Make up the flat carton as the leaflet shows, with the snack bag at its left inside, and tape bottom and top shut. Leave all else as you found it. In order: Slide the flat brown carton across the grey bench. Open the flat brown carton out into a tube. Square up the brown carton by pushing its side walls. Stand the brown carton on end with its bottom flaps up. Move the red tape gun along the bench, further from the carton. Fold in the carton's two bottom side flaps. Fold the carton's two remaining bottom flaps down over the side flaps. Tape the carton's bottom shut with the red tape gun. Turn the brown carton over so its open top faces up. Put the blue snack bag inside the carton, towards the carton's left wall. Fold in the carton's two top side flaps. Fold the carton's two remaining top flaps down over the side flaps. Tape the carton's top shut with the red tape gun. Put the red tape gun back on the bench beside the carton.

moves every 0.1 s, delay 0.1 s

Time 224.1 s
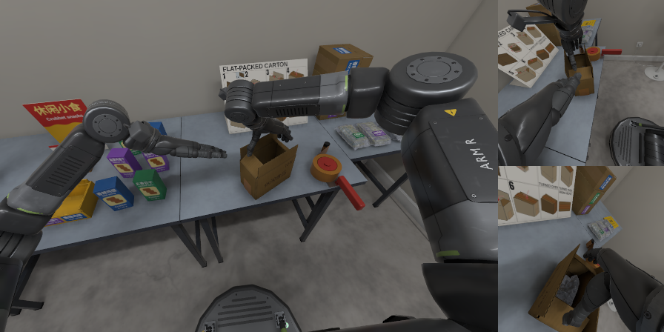C549 R514600361500600500578500562096t515479618i521615619m504615620r488616616l471613596e566535318 L466595323526590466432492427028t555396574i526360601m504347602r482355597l460377585e387586274 E494546

hold
Li500497496
L502499499
hold
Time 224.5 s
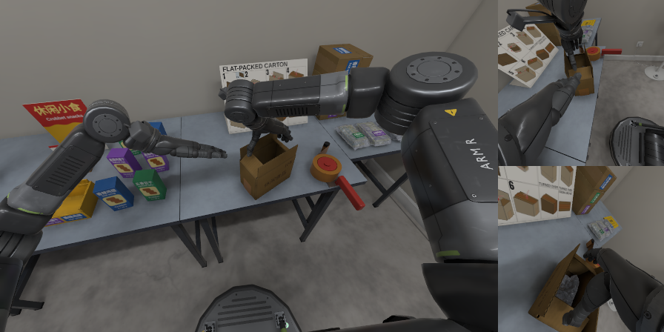C549 R514600361500600500578500562096t515479618i521615619m504615620r488616616l471613596e566535318 L467595323526591466432492427028t555396574i526359601m504347602r482355597l460377585e387586274 E494546

hold
hold
R501513500 L503500505495497494500
R502527500 L504500510491494489500
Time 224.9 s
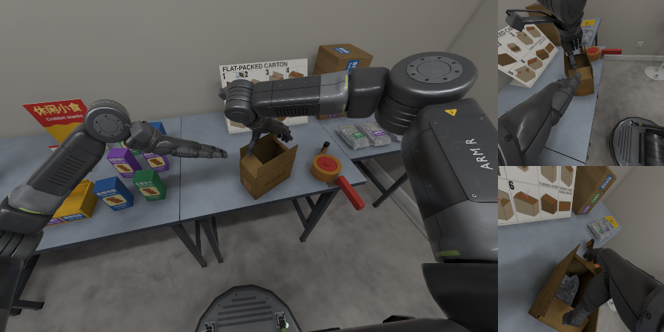C548 R514602361500600500578500562096t515479618i521615619m504615620r488616616l471613596e566536318 L467595324529589465433493426028t555396574i526359601m504347602r482355597l460377585e387586274 E494546

R502533500 L504501514488492487500
R501529500 L505501514489492487500e504507500
R501528499t501500501m500500501 L505501513488492487500
R501529498t502499500 L505501513488492487500
